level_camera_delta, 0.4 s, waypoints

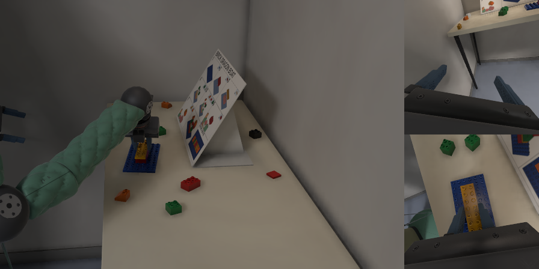R -164 647 1391, 1 86 50, 100 0 -1, 31. L -623 700 1631, 84 37 40, 22 44 -87, 110. Base. Camera 1471, 1 40 92, 100 -3 0

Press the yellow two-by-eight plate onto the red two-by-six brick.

R500498500499500500512 L501500500500500500500 B500500500
